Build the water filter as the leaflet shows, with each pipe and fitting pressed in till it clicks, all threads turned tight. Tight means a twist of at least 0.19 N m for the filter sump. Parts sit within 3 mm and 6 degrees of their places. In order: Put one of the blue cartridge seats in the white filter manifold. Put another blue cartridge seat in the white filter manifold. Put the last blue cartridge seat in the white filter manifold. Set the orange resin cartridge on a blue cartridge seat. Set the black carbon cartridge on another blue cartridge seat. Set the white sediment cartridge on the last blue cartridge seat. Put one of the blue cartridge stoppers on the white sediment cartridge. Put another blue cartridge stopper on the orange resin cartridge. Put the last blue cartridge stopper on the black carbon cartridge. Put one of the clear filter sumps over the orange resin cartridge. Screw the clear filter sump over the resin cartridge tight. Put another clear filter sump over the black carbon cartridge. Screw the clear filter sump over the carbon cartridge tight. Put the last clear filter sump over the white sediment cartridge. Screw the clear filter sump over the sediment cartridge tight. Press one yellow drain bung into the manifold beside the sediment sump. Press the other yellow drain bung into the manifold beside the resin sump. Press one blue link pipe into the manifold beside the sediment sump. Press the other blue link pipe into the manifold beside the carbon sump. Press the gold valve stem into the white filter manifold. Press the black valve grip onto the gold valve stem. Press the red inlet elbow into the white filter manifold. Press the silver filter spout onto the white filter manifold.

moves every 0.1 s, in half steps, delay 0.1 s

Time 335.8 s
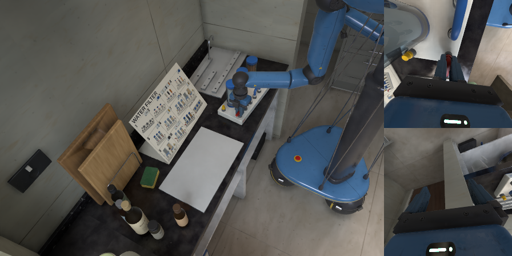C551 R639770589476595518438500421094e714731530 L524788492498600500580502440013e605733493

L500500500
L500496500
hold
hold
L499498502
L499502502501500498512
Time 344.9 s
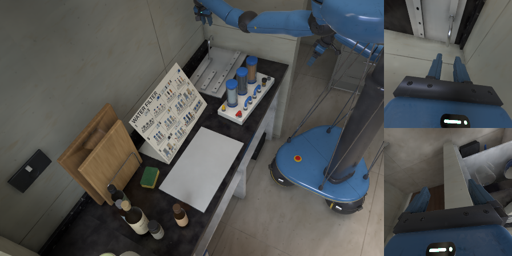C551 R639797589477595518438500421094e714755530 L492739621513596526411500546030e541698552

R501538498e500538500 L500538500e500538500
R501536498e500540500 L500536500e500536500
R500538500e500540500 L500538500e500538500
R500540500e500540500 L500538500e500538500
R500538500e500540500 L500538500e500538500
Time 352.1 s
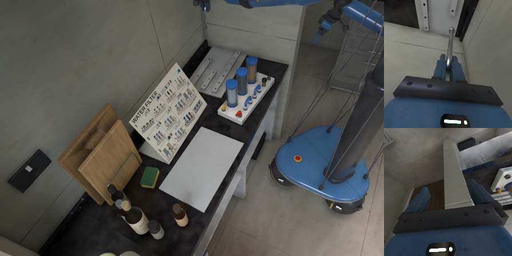C551 R639759589477595518438500421094e714720530 L492717621514595526412500547015e542666551

L517504488
L534514479
L552524469
L563528461
L576534455501504498500
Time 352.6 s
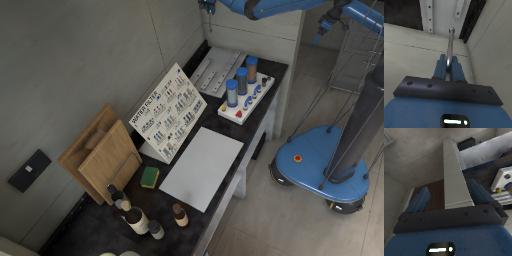C551 R639759589477595518438500421094e714720530 L499720617514595527412500547015e547679547

L582538450
L583542445501504498500
L583542445501506498500
L583542445
R500498500 L583544443500504497500
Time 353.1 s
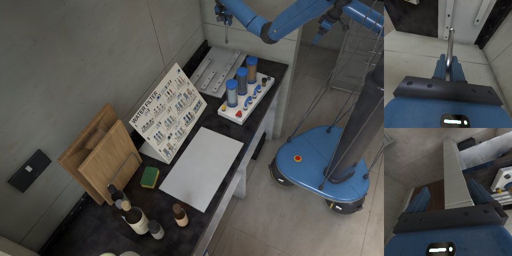C551 R639759589477595518438500421094e714720530 L520730603515595528413499550015e564703533

L579542440501506496500
L576538438502506497500
L577538436501506498500
L577540436
L577538436501504498500
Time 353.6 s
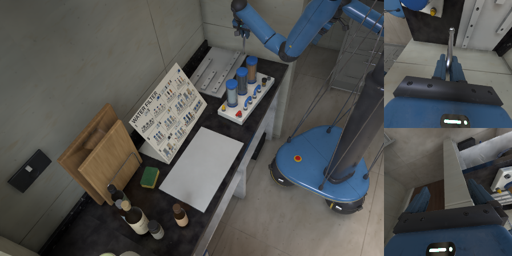C551 R639759589477595518438500421094e714720530 L544743585518594528416500554015e582717516

L576536435501506498500
L576536435501506498500
L574534434501504498500
L568528439501504498500
L560524445
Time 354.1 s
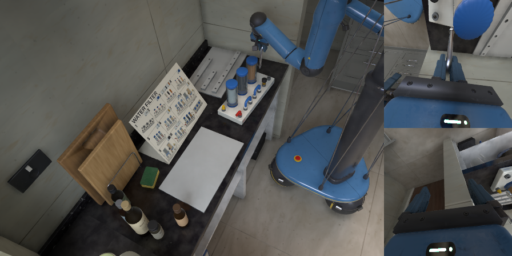C551 R639759589477595518438500421094e714720530 L564753567519594529418500557015e602722495

L547526458498504499500
L534526473
L518520486
L504510495
L498504499
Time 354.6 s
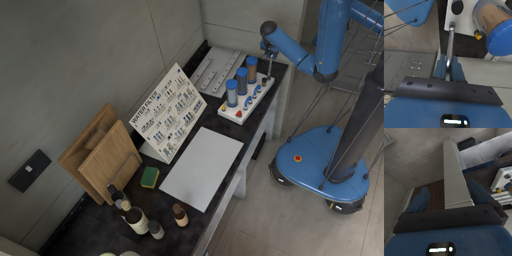C551 R639759589477595518438500421094e714720530 L574759558521594528419500559015e612721483

L499502502
hold
hold
hold
L500506500502502497500
L497514500502502494500
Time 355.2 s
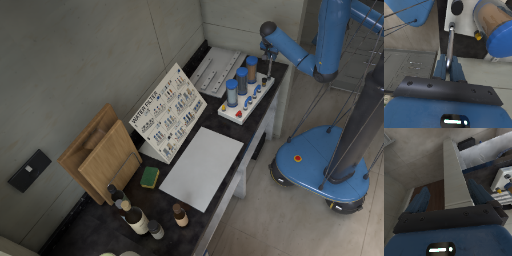C551 R639759589477595518438500421094e714720530 L574759558521594528419500559015e612721483

L497518500
L500516500
L501510498
hold
hold
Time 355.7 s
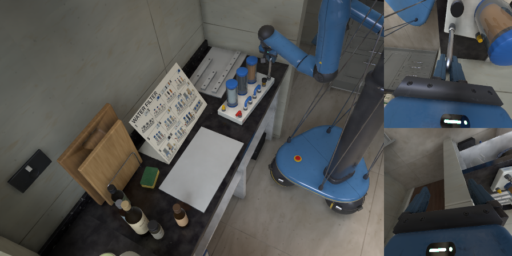C551 R639759589477595518438500421094e714720530 L574763558523593528420502560015e612721483

hold
L500508500
L500516500
L500518500
L500518500
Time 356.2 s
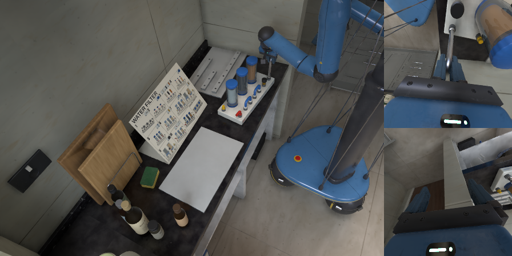C551 R639759589477595518438500421094e714720530 L574765558523593528420502560015e613721483

L500524500
L498528499
L498526499
L498526499
hold
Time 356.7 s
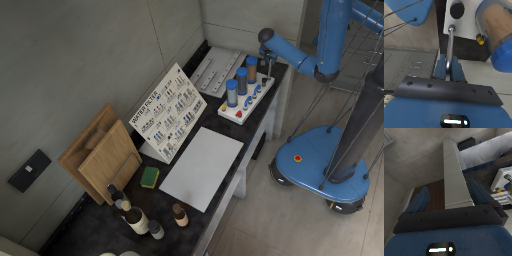C551 R639759588476595519438500421094e714720530 L574766559523593529420501560015e613721483

hold
hold
L500514500
L501506498
L500500500
L500496500
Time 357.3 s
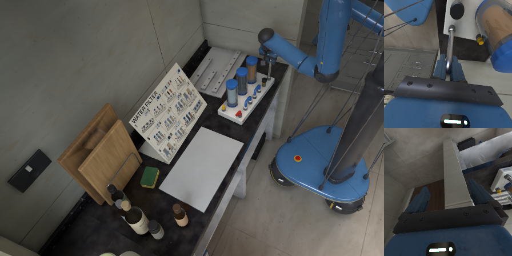C551 R639759589476595518438500421094e714720530 L574767558523593529420501560015e613721482

hold
hold
L499498502
L499502502500502500512
hold
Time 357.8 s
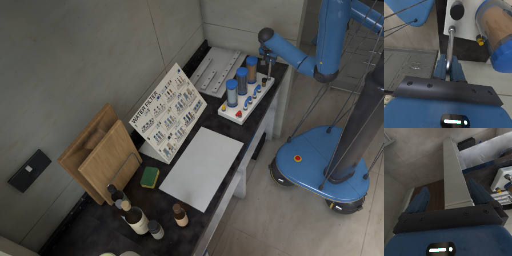C551 R639759589477595518438500421094e714720530 L573767558523593528420502560015e613721482

L500502500500500500500
hold
hold
L500500500
hold
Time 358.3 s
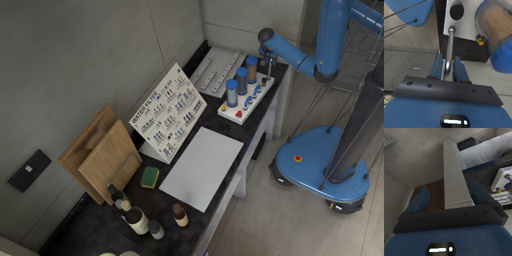C551 R639759589477595518438500421094e714720530 L573767558523593528420502560027e613721483

hold
L500488500
L500476500
L500464500
L500456500
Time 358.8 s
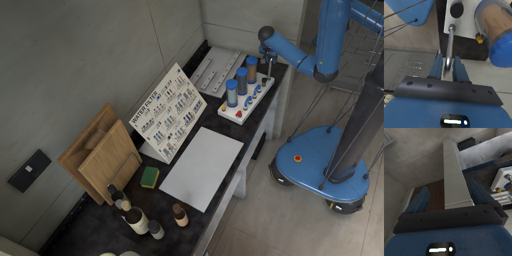C551 R639759589477595518438500421094e714720530 L573763558523593528420502560027e613721483

L500448500
L503444500500498500500
L516452499500490500500
L530464498499480502533
L541478496496472502500
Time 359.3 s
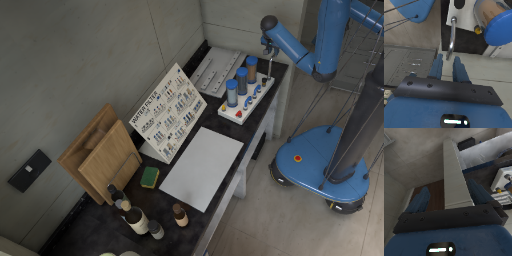C551 R639759589477595518438500421094e714720530 L575751559522593529418501557027e611721484

L545490497496468502500
L548498497497468500500
L548502497497468500500
L546504496497466500500
L548506494497466500500
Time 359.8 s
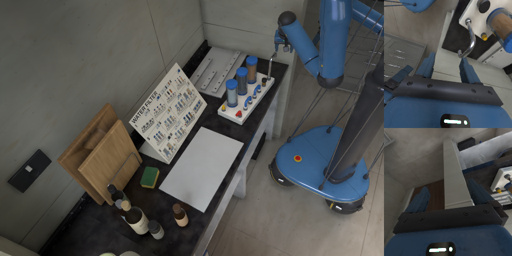C551 R639759589477595518438500421094e714720530 L588748557510595531404501528060e614719472

L549508495497468500500
L549510495499470502500
L545508494499476502500
L536506495498484499500
L520504498498492499500
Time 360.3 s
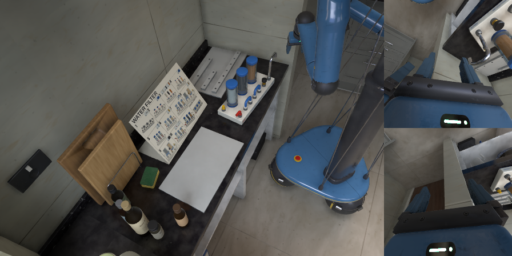C551 R639759589477595518438500421094e714720530 L601750556500595530400499501060e605716461

L506502499
hold
hold
hold
hold
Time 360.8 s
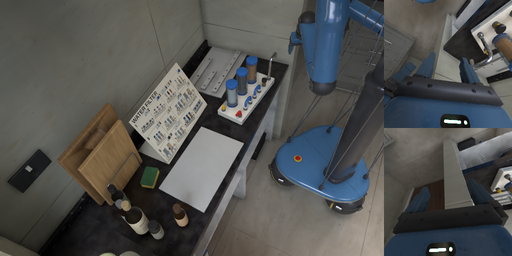C551 R639759589477595518438500421094e714720530 L603751556499595530400500499060e603716461

hold
hold
hold
hold
hold
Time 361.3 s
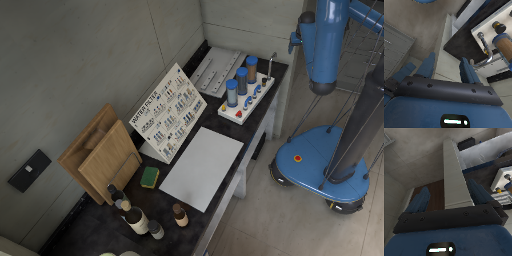C551 R639759589477595518438500421094e714720530 L602751556500595530400500499060e603716461

done
